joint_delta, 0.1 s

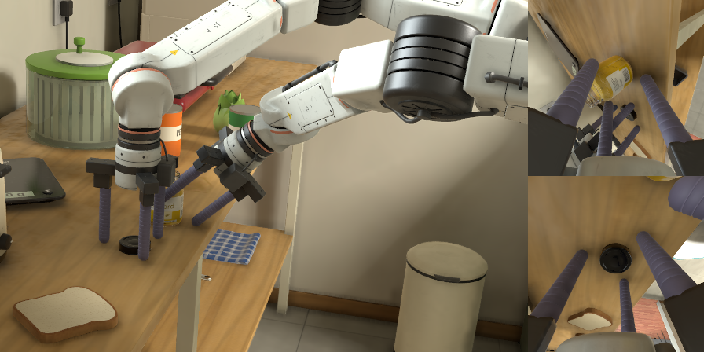R joints 102 30 55 70 89 78 -122, 729 -239 15, 0 0 -100, -75 -66 0, 83. L joints 95 -21 62 66 41 58 -19, 649 -342 44, 64 -29 -71, -64 29 -71, 72. Torso joints 780. Camera 809 1031 573, -20 -92 -33, -98 18 8

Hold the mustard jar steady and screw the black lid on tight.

R500496498497500505498463 L499499500497502500497485
